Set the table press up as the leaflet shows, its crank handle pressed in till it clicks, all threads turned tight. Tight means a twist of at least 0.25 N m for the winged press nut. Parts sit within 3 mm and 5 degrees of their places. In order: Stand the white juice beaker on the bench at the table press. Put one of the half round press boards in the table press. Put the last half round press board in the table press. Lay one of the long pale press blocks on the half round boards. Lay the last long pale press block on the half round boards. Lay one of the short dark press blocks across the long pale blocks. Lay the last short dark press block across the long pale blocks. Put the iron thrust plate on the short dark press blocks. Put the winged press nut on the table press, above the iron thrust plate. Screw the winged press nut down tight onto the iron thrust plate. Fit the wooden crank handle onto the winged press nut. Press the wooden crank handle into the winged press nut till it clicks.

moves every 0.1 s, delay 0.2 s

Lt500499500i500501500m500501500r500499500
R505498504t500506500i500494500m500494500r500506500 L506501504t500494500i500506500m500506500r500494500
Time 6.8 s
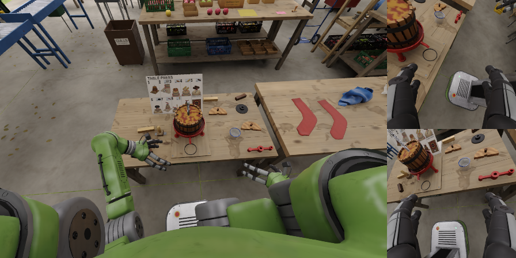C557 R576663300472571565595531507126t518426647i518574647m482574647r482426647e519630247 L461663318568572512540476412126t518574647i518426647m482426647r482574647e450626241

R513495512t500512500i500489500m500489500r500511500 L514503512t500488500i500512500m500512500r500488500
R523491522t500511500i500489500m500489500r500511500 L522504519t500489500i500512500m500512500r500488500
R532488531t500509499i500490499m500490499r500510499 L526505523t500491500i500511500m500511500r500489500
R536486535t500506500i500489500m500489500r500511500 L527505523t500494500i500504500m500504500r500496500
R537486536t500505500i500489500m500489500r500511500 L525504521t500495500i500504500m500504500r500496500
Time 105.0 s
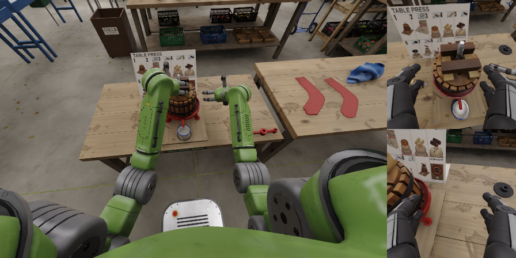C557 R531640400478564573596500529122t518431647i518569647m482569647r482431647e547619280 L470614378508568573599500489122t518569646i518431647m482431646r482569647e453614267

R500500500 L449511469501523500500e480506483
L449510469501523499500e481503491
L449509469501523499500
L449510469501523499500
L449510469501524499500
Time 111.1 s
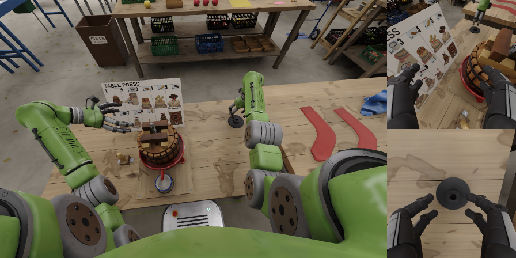C557 R569670386500600500599500512059t518461647i518535647m482535647r482464647e557600310 L421625346562564546560500420122t518569646i518431647m482431646r482569647e430609262

R500499499t500504500i500499500m500499500r500501500
Rt500505500i500497500m500497500r500504500
Ri500505501m500505501r500496501
hold
hold
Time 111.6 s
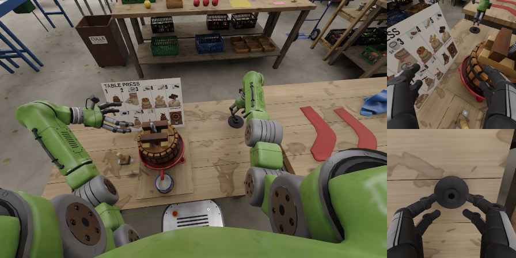C557 R570670386500600500599500512049t518466646i518531646m482531646r482469646e558600310 L421625346562564546560500420122t518569646i518431647m482431646r482569647e430609262

hold
hold
R501500499
hold
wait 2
R500507500t500504501i500495500m500495500r500505500
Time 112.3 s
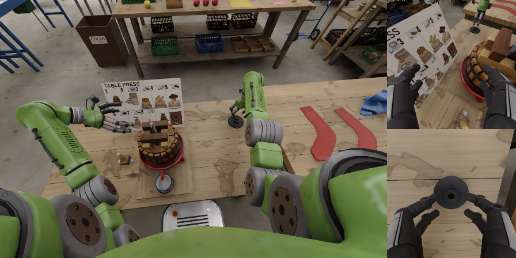C557 R570670386500600500599500512052t518466646i518534647m482534647r482466647e558600310 L421625346562564546560500420122t518569646i518431647m482431646r482569647e430609262

R499515500500500501500
R499521500t500505500i500495500m500495500r500505500
R500522500t500506500i500494500m500494500r500505500
R501521499t500506500i500494500m500494500r500505500
R500516499t500505500i500494500m500494500r500505500
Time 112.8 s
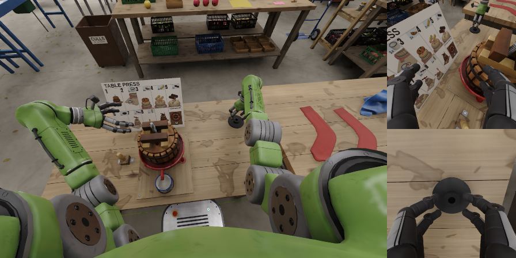C557 R569678387499600499599501512041t518472647i518529647m482529647r482471647e558603312 L421625346562564546560500420122t518569646i518431647m482431646r482569647e430609262

R500511498t500506500i500494500m500494500r500505500
R500508498t500506500i500494500m500494500r500505500
Rt500505500i500494500m500494500r500505500
R500501499t500505500i500494500m500494500r500505500
Rt500501500i500494500m500497500r500505500
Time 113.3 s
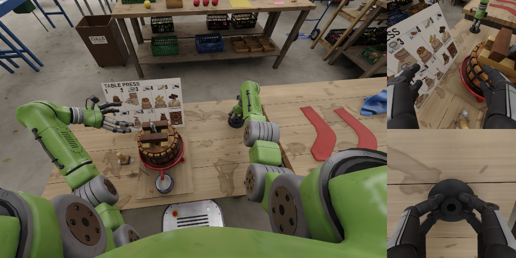C557 R570684387500600500599500512023t518481647i518520647m482520647r482479647e558605312 L421625346562564546560500420122t518569646i518431647m482431646r482569647e430609262

Ri500494500m500499500r500501500
Rt500506498i500493498m500492498r500507498
Rt500513495i500484493m500482493r500517493
Rt500519492i500476488m500473488r500526488
Rt500519491i500475487m500473487r500527487
R500499499r500526488
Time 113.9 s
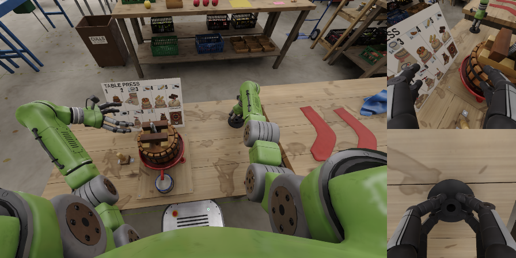C557 R570684387500600500599500512014t519485646i518515646m482516646r482482646e558605312 L421625346562564546560500420122t518569646i518431647m482431646r482569647e430609262

R500496499t499517492
R500490499m500475488
R500483499t499516493
R500477500
R500476499
R500480499
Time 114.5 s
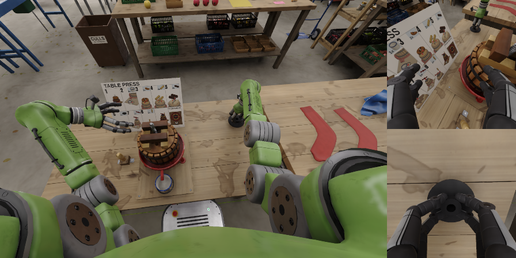C557 R569679386499600500599501512013t519485646i518514646m482516646r482482646e558603311 L421625346562564546560500420122t518569646i518431647m482431646r482569647e430609262

R500486499
R500492499
hold
hold
hold
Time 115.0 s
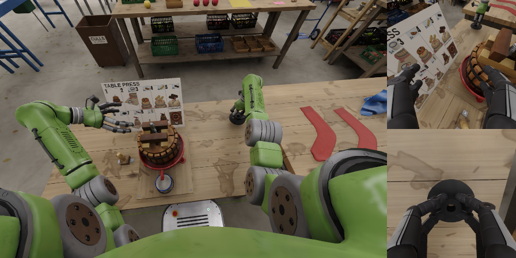C557 R570674386499600500599501512013t519485646i518514646m482516646r482482646e558601310 L421625346562564546560500420122t518569646i518431647m482431646r482569647e430609262

R500493499e500495502 L500496499e499497501
R500488499e500489502 L500490499e499491501
R500481499e500482502 L500483499e499484501
R500476498e500478502 L500478498e499479501
R500470498e500475501 L500472498e499475502
R499469499e500473502 L500471498e499474502
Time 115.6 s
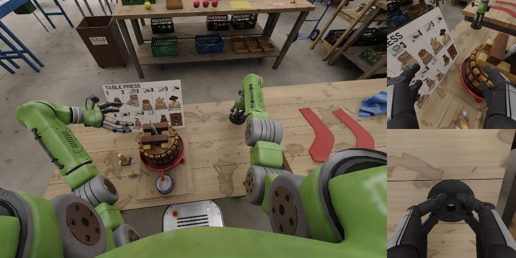C557 R570674386500600500599500512013t519485646i518514646m482516646r482482646e558601310 L421624346562564546560500420122t518569646i518431647m482431646r482569647e430609262

R499470499e500473502 L500472498e499474502
R499472499e500474502 L500474499e499475501
R500474499e500475502 L500475499e499476501
R500475499e500476502 L500477499e499477501
R500474498e500476502 L500476498e499477501
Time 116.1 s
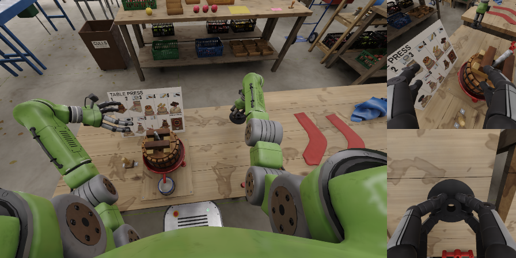C557 R569672387500600500599500512013t519485646i518514646m482516646r482482646e558601310 L421623346562564546560500420122t518569646i518431647m482431646r482569647e430608262

R500474498e500476502 L500477498e499477501
R500475498e500475502 L499476498e499477501
R500475499e500475502 L499477498e499477502
R500474499e500475502 L500476499e499477502
R500475499e500476502 L500477499e499478501
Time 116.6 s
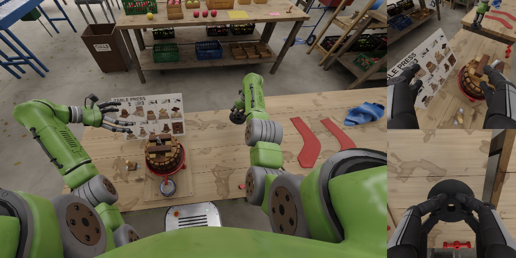C557 R570673387499600500599501512013t519485646i518514646m482516646r482482646e558601310 L421623346562564546560500420122t518569646i518431647m482431646r482569647e430608262

R500479498e500478502 L500480498e500480501
R500485498i501476488m501474488r501526488e500483502 L500487498e500485500
Ri501476488m501474488r501526488 L500494498
Ri501476488m501474488r501526488
R499497499i501476488m501475488r501526488
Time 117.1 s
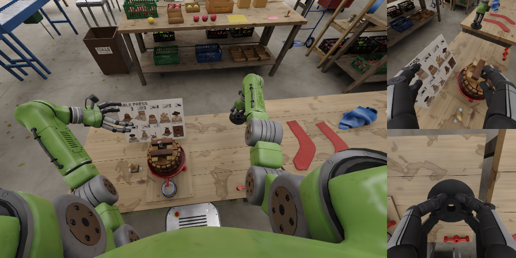C557 R570674386499600500599501512013t519485646i518514646m482516646r482482646e558601311 L421624346562564546560500420122t518569646i518431647m482431646r482569647e430609262

Ri501476488m501475488r501526488
Rt498516493i501476488m501475488r501526488
R499496498i501476488m501474488r501526488 L500500498t500497500i500503500m500503500r500497500
R490493493500498500500i501476488m501474488r502526488e495505495 L500508498t500491500i500509500m500509500r500492500e499500501
R479489487500496500500i502476488m502474488r502525488e495504495 L499516498t500488500i500512500m500512500r500488500e501508500
R466485480500493500500i502476488m502474488r502525489e484511480 L498521498t500490500i500512500m500512500r500489500e500507500
